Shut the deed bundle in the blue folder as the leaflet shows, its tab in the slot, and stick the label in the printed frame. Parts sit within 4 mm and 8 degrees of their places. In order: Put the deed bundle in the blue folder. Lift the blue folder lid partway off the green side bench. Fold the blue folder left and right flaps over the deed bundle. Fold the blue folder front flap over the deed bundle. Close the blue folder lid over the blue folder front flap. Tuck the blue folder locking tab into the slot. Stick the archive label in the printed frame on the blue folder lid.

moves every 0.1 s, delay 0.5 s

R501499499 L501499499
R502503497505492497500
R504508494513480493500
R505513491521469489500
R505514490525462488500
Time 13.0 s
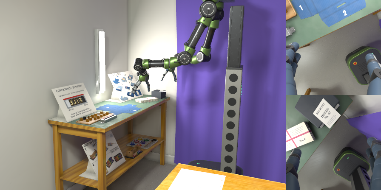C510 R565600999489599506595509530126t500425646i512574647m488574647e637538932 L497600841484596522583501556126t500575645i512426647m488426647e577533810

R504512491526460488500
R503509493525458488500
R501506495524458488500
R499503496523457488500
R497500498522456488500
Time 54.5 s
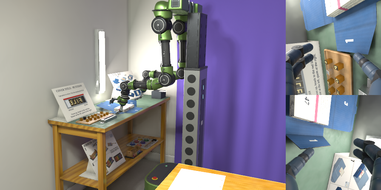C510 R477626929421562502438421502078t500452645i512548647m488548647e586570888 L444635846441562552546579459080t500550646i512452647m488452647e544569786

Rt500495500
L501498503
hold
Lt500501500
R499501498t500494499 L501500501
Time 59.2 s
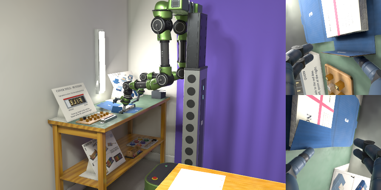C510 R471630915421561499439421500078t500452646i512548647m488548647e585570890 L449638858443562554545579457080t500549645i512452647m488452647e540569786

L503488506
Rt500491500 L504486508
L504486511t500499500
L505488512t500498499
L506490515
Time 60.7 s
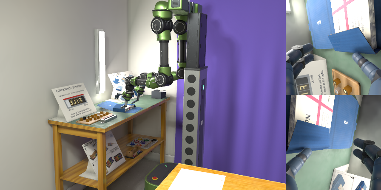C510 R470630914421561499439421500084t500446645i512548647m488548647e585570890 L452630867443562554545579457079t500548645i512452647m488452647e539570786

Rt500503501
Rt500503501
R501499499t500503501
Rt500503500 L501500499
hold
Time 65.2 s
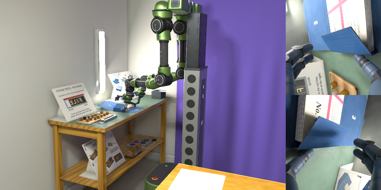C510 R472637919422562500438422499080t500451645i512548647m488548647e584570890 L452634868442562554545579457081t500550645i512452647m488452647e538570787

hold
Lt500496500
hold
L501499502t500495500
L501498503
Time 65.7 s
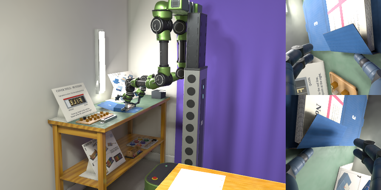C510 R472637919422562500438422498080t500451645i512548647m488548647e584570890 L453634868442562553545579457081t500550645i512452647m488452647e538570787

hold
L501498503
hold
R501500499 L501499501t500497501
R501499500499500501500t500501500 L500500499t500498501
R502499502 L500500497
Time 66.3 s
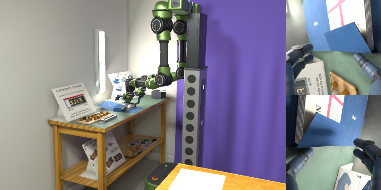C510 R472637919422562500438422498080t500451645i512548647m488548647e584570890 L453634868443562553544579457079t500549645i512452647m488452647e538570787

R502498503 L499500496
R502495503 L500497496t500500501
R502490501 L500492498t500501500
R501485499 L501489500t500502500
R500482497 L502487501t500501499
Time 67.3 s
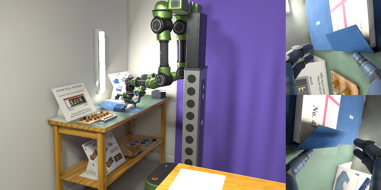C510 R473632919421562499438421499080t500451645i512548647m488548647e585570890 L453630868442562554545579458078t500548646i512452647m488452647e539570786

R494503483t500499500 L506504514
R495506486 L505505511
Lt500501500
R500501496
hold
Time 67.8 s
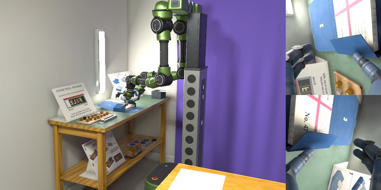C510 R471628916421562500438421499079t500451645i512548647m488548647e586570890 L454628871442562554545579458079t500549645i512452647m488452647e538570787

hold
hold
R495499498501493495500t500490500i500509500m500509500 L507500495508499509500
R489498497502487491500t500479500i500517500m500517500 L513500492516498517500
R484498496504482487500t500468497i500524500m500524500 L519500488522498524500
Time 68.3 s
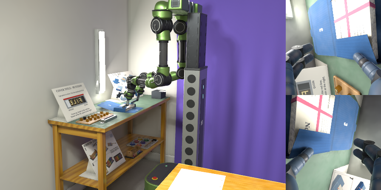C510 R470629913421562499438421499080t500451645i512548647m488548647e586570890 L455630874442562554545579458080t500549645i512452647m488452647e537570788

R485500494504481486500t500472496i500515500m500515500 L519498487522498525500
R484505494504481485500t500475493i500511499m500511499 L515499491516499518500
R485508494504480485500t500479492 L508499496509500510500
R486510494504480486500t500481492 Lt500501501
R487510494504480487500t500484492
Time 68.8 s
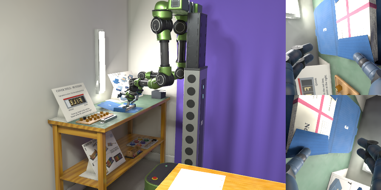C510 R467628911427568492433427490107t500440648i512563647m488563647e579570892 L458629872433544560533590470079t500549645i512452647m488452647e543569780

R489511492505480487500t500490494 L501500501
R489509488506479488500t500496497 Lt500501500
R490507486509477488500t500501500
R491506484512476489500t500506503
R493507484514476489500t500507504 Lt500501499
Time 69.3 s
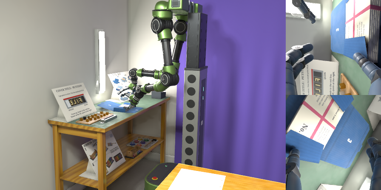C510 R461629909448583479424445465126t500417642i512574646m488575646e560568896 L461628870427524564518597484080t500549646i512452647m488452647e547567773

R494508484514476489500t500509504
R496509485514476488500t500508504
R497509486514476488500t500507503
R499510486514476488500t500505502
R500509487514477489500t500504502
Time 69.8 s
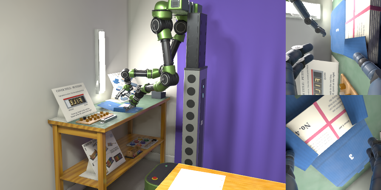C510 R457633903473594479433465435126t500416641i512575646m488575646e546564895 L461628870427524564518597484080t500549646i512452647m488452647e547567773

R501509490511483492500
R500508493508491495500t500501500
R500508497t500499499
R500507498502500499500 L502499500
L505494499
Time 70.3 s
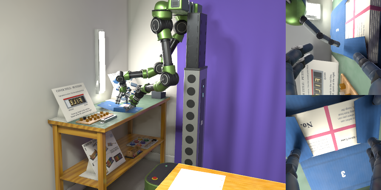C510 R456637897495600493457492410126t500426646i512575646m488575646e535559890 L461628870427524564518597484079t500549645i512452647m488452647e547567773

Rt500499500i500499500m500499500 L512489497500500499500
L524490495496500495500
L536495492491500489500t500499500
Rm500499501 L546502491486500485500
L549507491484500482500
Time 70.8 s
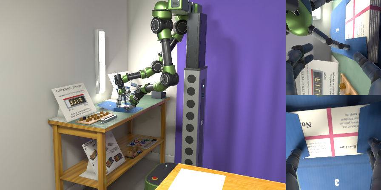C510 R456640896501600500464500407126t500425645i512575646m488575646e530556887 L462628870427524564518597484080t500550645i512452647m488452647e548567772

Ri500499501 L541515493485500483500
Rt500501501 L529521496487500485500
L516523499491500490500
L508520500495500494500
L504517500
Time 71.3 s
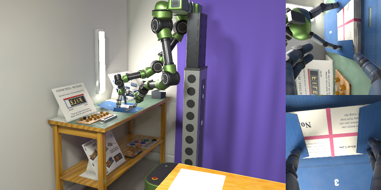C510 R456640895500600500464500407126t500424645i512574646m488574646e530556887 L476627866432543560532590471080t500549645i512452647m488452647e547565765

L502513500
L501509500499501499500
Rt500501500
hold
Rm500499500
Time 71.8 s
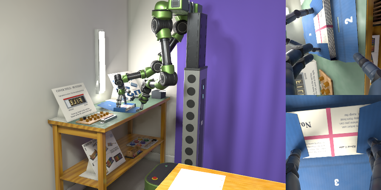C510 R456640896500600500464500407126t500424646i512574647m488574647e530556887 L484636865440559553545580461080t500549645i512452647m488452647e544566767

L500500500t500502501
Lt500503501
L497500501
L495500502t500504500
Rm500498501 L493500502
Rt500502500 L493500502
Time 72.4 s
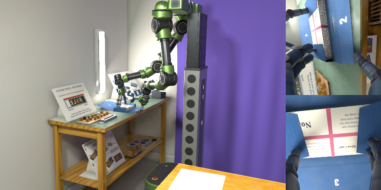C510 R456640896500600500464500407126t500425645i512574647m488574646e530556887 L484638865441561553545580460078t500547646i512452647m488452647e544566768

hold
L497500501t500504500
Rt500501501 L498498501501500502500
L498495500t500503500
L499492499502500504500
L500489499503500505500t500500499
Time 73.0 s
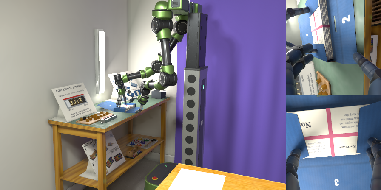C510 R456640896500600500464500407126t500425645i512574647m488574646e530556887 L482638866441561553546579460079t500549646i512452647m488452647e545567769

L500485499505500506500t500498500
Ri500498500 L499481499506500507500t500497500
L497479500506500507500t500496500
L495479500506500508500t500495500
L496484501t500495500
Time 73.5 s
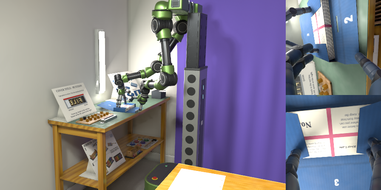C510 R455640896500600500464500407126t500425645i512574647m488574646e530556887 L482636866440559554544581461084t500553646i512452647m488452647e545566768

L497491501503500504500t500494500
Ri500499501
Lt500495501
L500499501
hold
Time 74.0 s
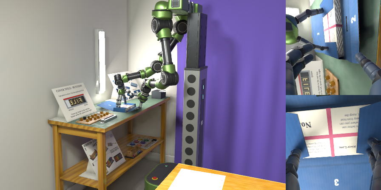C510 R455640896500600500463500407126t500425645i512574646m488574647e530556887 L481628865435549558537587468083t500552645i512452647m488452647e547565763

hold
Rm500498501 L495492502503501504500
L489486504506501507500t500498500
L482484507508501509500
L476487509508500508500t500500501
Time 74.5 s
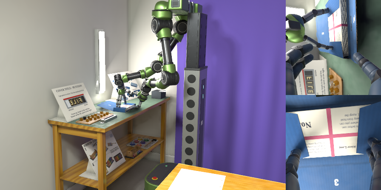C510 R455640896500600500463500407126t500425645i512574647m488574647e530556887 L480627865434547558535588469079t500548645i512452647m488452647e547564763

L472493510508497504500
L470499509509494499500t500504501
Rt500502501 L470503506511490494500t500503500
L472505501514487491500t500503500
L475506497518484488500t500502499
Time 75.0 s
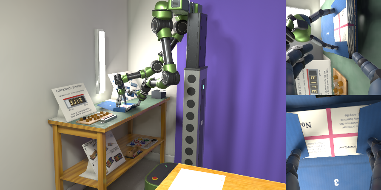C510 R455640895500600500463500407126t500425645i512574647m488574647e530556887 L476622867431538562528593475075t500544645i512452647m488452647e549564763

L478507494520482487500
L481510492521481487500t500501499
L484512490521481488500
L488513490521482490500
L492514490520484491500
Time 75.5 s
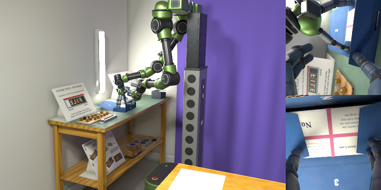C510 R455640896500600500463500407126t500425646i512574647m488574647e530556887 L464622869426534559536593492079t500549646i512452647m488452647e549566771

Rt500501500 L495513491519485492500
L497513491517486492500t500500501
L498512493512489494500
R503502500 L499511495507494497500
R503496500i500498501 L500507498503497499500
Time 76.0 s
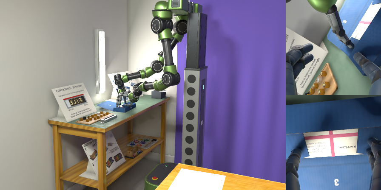C510 R455640896500600500463500407126t500425646i512574647m488574647e530556887 L457627865418532548550581531080t500550645i512452647m488452647e550567774

R502490500
R502485500 Lt500503500
R501482500t500499500i500501500m500500499
R501487500m500501499 Lt500504500
Ri500501499 Lt500505500
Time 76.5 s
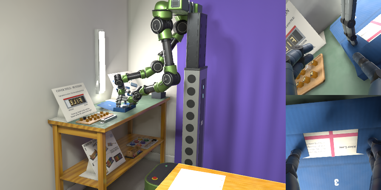C510 R455640896500600500463500407126t500425645i512574647m488574647e530556887 L455631862414531541550568554078t500548646i512452647m488452647e550567775

hold
Rm500501500 Lt500506499
hold
R500498502499500501500t500504500i500496500m500495500 Lt500507499
R499494510496499503500t500512500i500488500m500487500
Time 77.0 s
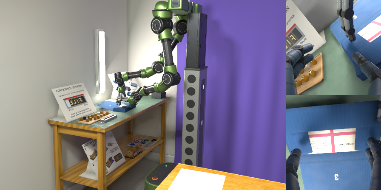C510 R456634896501600500464500407126t500425645i512574647m488573647e532558887 L455632862414531540550567556077t500547646i512452647m488452647e550567775

R497489520491497506500t500512500i500488500
R495482533484496510500t500511500i500489500m500489500 Lt500507500
R493476542479495513500t500511500i500489500m500488500 Lt500507500
R492473549476494515500t500511500i500489500m500488500 Lt500508500
R489474551475493516500t500511500i500490500m500495500
R481479548477492517500t500503500i500496500m500495500
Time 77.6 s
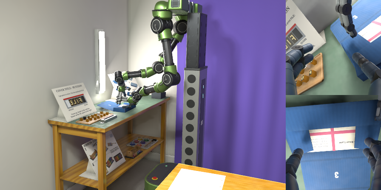C510 R455633898498600496465496407111t500435646i512563647m488563647e535559889 L455632862414531540550567556078t500548645i512452647m488452647e550567775

R473485544480491519500t500504500i500497500 Lt500509499
R465491539483490520500t500506500i500495500m500493500
R463498534486490521500t500502500i500499500m500499500
R469509527491491519500t500507500i500493500m500494500
R478521519496493516500t500498500i500501500m500502500 Lt500510499
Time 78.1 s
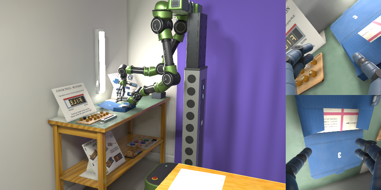C510 R450623916480590462478458412084t500449646i512549647m488551647e541562901 L455631862414531540549567556078t500548646i512452647m488452647e550567775

R488531511500494513500
R495535505503494511500m500503500
R498533502504495509500
R500529501504497507500 Lt500511499
R499523500
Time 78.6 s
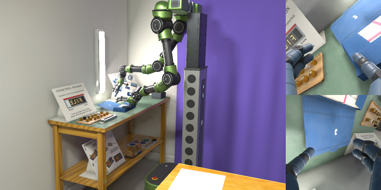C510 R436623930464573442505440420073t500454646i512545647m488545647e534556912 L455632862414531540550567556078t500548645i512452647m488452647e550567775

R499518499501499502500
R498510499
R499505499 Lt500511499
hold
Lt500512499
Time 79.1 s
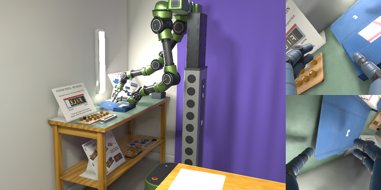C510 R434637932459571442518444419080t500451646i512547647m488548647e532554915 L455631862414531540549567556079t500548645i512452647m488452647e550567775

hold
R501499499
R499500493500501500500
R497501487
R495500483 Lt500512499
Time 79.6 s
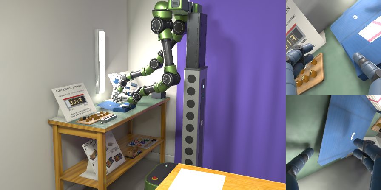C510 R434639931459571442519444419080t500451646i512547647m488548647e530553916 L455631862414531540549567556079t500548646i512452647m488452647e550567775

R495497483
R498489485
R501480488
R506470491
R511464493
R517460493499501499500t500501499 Lt500512498
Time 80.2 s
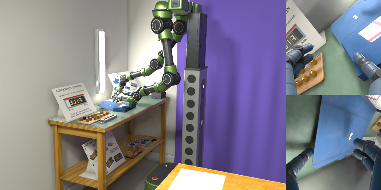C510 R432639926459571443518444419080t500451646i512547647m488548647e530554913 L455631862414531540549567556079t500549646i512452647m488452647e550567775

R521459491498502497500
R527459488497504493500
R533461485495506488500 Lt500513499
R540465482492511481500
R545472479489514475500
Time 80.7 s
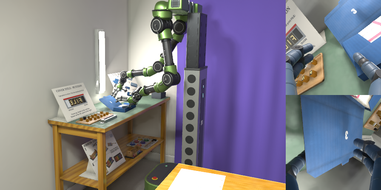C510 R435627923458571443517445418080t500451646i512547647m488548647e539560908 L455631862414531540549567556079t500549646i512452647m488452647e550567775

R548485477489514475500
R547498475491509479500
R541513472496499491500t500500501
R531523469501489503500 Lt500512498
R515532467506480514500
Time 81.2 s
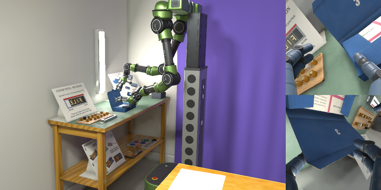C510 R449611916465574442496437422080t500451645i512547647m488548647e548564904 L455631862414530540549567556080t500549646i512452647m488452647e550567775

R500535467508474521500
R486536470509471524500
R477534474510471524500
R470531484509474522500
R467527493508478520500
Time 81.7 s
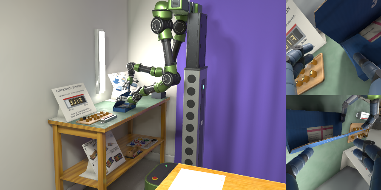C510 R465616904474575439491435424080t500451646i512547647m488548647e559568898 L455631862414530540549567556080t500549645i512452647m488452647e550567775

R472525499506483516500
R483524500504488511500 L502503500
R498519498503492508500 L501501497499501500500t500512499
R508511497502495505500 L500498493
R511505497 L496497483
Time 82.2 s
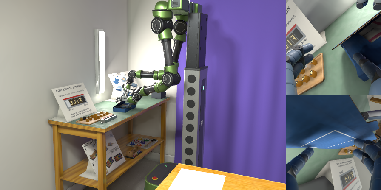C510 R454631894475575438545452424080t500451646i512548647m488548647e560568896 L455631862414530540549567556080t500549645i512452647m488452647e550567775

R508501498501498503500 L494498472t500508499
R507502500503492508500 L495499459t500504499
R508504502505485513500 L502499453t500501500
R509505504507482515500 L522496459t500497500
R510506504506484514500 L543495472t500492501
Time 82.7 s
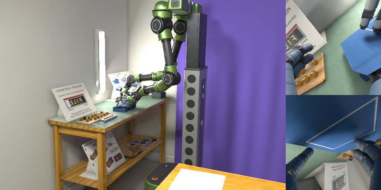C510 R453637894475574438556459428080t500451646i512548647m488548647e559568897 L454630860414530541550567556086t500556645i512452647m488452647e552567775

R507504503504490510500i500499500 L551495497t500491501
L546496519
R502501500501498502500 L536497537
L528498547
Ri500499500 L524498553
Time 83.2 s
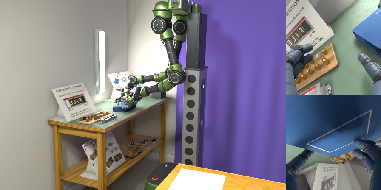C510 R456638894475574438574474438080t500451646i512549647m488548647e563569896 L458629844414531541550567555086t500556645i512452647m488452647e565563774

Ri500498500 L522497556
R501501500 L520498554
L515498547
L510499536
Ri500497500 L506499522
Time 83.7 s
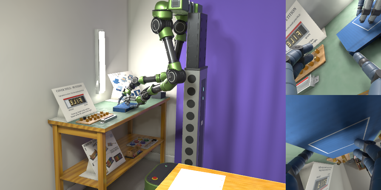C510 R457639895474574438578478441081t500451646i512549646m488548647e564569896 L474628857414531540550568554080t500550646i512452647m488452647e553562759

L503500510
hold
hold
Ri500496501
L500500500
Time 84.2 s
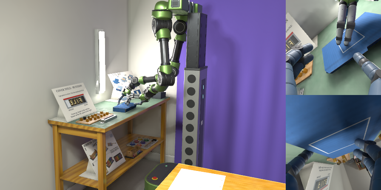C510 R457639895474574438577478441081t500451646i512549646m488548647e564569896 L479628876414530540549568555080t500550646i512452647m488452647e540566767

R501501500 L496504502
Ri500496500 L493509504
L494513504
L497514502
L499514500
